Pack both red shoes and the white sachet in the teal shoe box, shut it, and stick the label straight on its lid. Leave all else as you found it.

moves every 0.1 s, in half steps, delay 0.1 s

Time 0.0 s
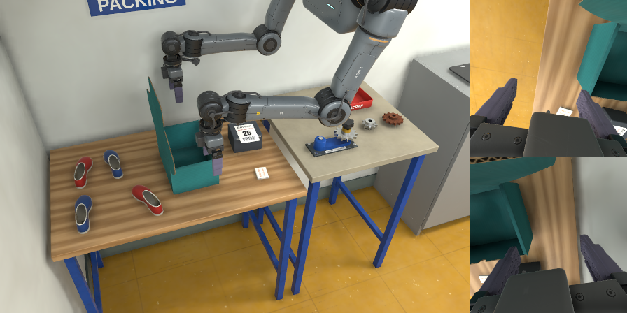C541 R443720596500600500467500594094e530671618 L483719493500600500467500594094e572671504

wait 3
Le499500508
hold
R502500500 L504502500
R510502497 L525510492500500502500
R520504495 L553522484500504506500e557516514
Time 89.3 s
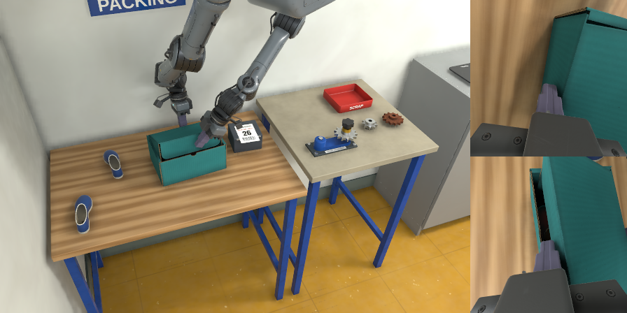C541 R467737537446584499460476589000e548644597 L449749577509598481540480410000e466639525

R504516496
hold
hold
R505498490e494498496
R512492475
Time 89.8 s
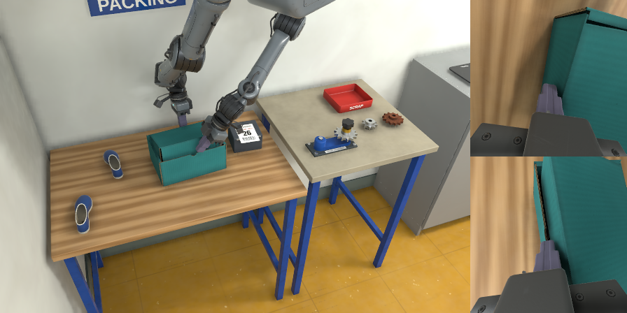C541 R468740535446584499460476589000e548645593 L449749577509598481540480410000e466639525

R512476473
R509456479
R498432500
R488416523
R479422546
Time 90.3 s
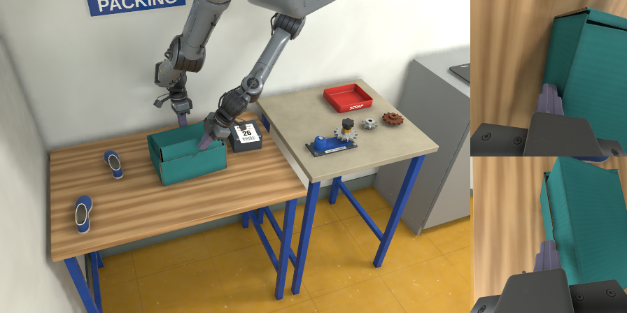C541 R470730531446584499460476589000e548644597 L450749577509598481540480410000e466639525

R472444562
R472480562
R480514550e502494522
R491540521e494498498
R500554496
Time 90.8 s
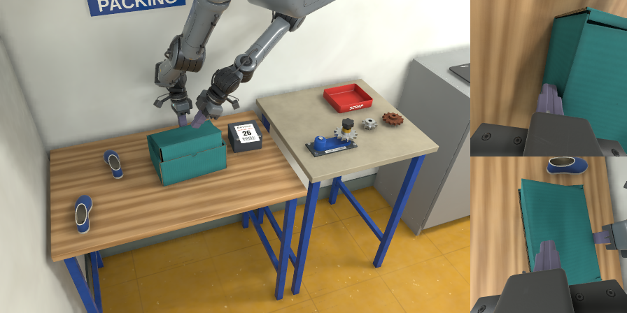C541 R464720545446584499460476589000e550643609 L450749577509598481540479410000e466639525

R509560479
R509560481
R507554485
R505548490
R506538494
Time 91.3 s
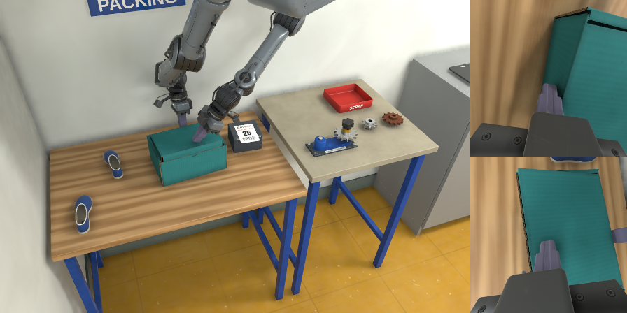C541 R465735542446584499461475589000e548644600 L450749577509598481539479410000e466639525

R504528498
R502514498
hold
R502504500
hold
R502502500 L500498502
R502494500 L495490514
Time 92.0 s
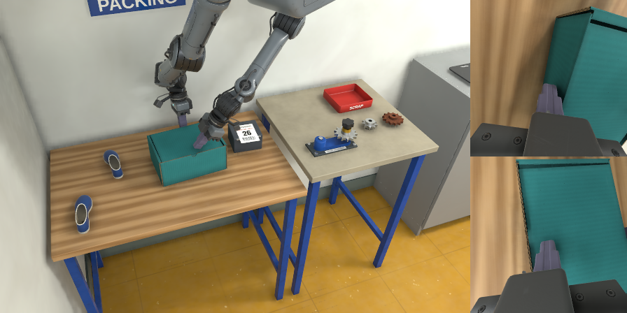C541 R465741542446584499461475589000e547644596 L449749577509598481540479410000e466639525

R502484498 L488480527502500500540
R500474500 L488474527508500501540
R498468502 L489470511514502503540
R502472504 L497470482520502503540
R507480508502500498500e502496524 L501472460524502502540
